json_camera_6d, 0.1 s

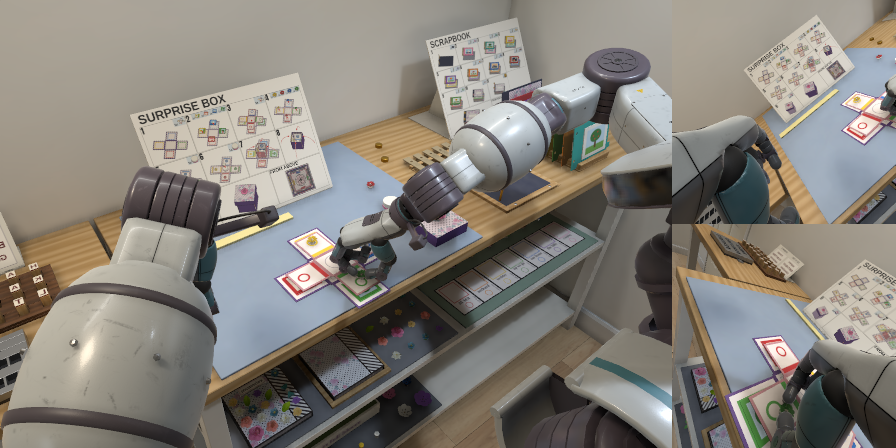R 51 106 1031, -1 78 62, -95 -21 25, 5, tips 24 39 133, 27 74 135, 9 55 86. L -197 96 728, 0 80 61, 45 54 -71, 35, tips 23 -20 140, 23 -96 142, 9 -54 93. Base. Camera 1548, 0 -79 -61
{"right": {"position": [0.051, 0.106, 1.031], "rotation": [-0.325, 0.585, -0.743, -0.945, -0.213, 0.246], "gripper": 0.005, "thumb": [0.024, 0.039, 0.133], "index": [0.027, 0.074, 0.135], "middle": [0.009, 0.055, 0.086]}, "left": {"position": [-0.197, 0.096, 0.728], "rotation": [0.895, -0.270, 0.356, 0.447, 0.542, -0.711], "gripper": 0.035, "thumb": [0.023, -0.020, 0.140], "index": [0.023, -0.096, 0.142], "middle": [0.009, -0.054, 0.093]}, "base": [0.000, 0.000, 0.000]}

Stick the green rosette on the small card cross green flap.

{"right": {"position": [0.051, 0.107, 1.020], "rotation": [-0.325, 0.586, -0.742, -0.946, -0.214, 0.246], "gripper": 0.003, "thumb": [0.024, 0.040, 0.132], "index": [0.027, 0.072, 0.134], "middle": [0.009, 0.055, 0.086]}, "left": {"position": [-0.197, 0.097, 0.728], "rotation": [0.895, -0.271, 0.356, 0.447, 0.543, -0.711], "gripper": 0.035, "thumb": [0.023, -0.020, 0.140], "index": [0.023, -0.096, 0.142], "middle": [0.009, -0.054, 0.093]}, "base": [0.000, 0.000, 0.000]}
